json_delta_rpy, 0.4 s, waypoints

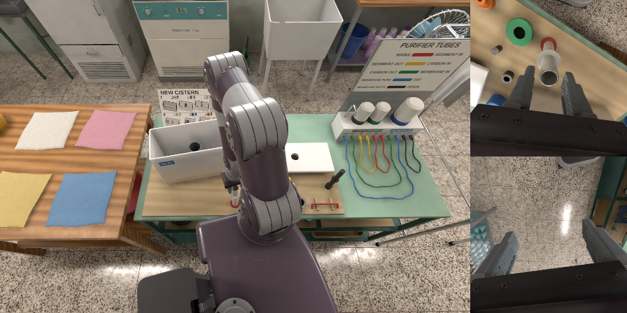R 293 -307 486, 0 0 -100, 0 100 0, 94. L 39 391 211, 0 -1 -100, -99 -10 0, 41. Base. Head 76 60. Camera -44 66 1028, 12 49 -86, 97 -24 0

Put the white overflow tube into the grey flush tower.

{"right": {"position": {"x": 0.0, "y": 0.1, "z": 0.0}}, "left": {"position": {"x": 0.2, "y": -0.2, "z": -13.3}, "rotation": {"roll": 0.1, "pitch": 0.0, "yaw": 0.0}}}
